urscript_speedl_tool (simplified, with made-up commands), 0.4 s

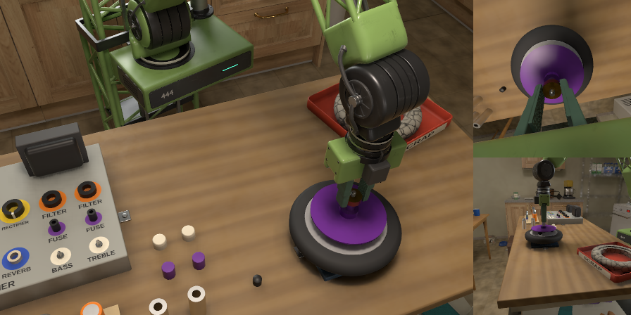R 198 651 513, 0 100 0, 94 0 34, 29. Base. Camera 769, 0 73 68, 100 0 0

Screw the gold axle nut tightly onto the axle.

speedl(in_tool([0.000, 0.000, 0.001, 0.00, 0.00, 1.55]), a=5)
rq_move(255)
set_base([0.000, 0.000, 0.000])
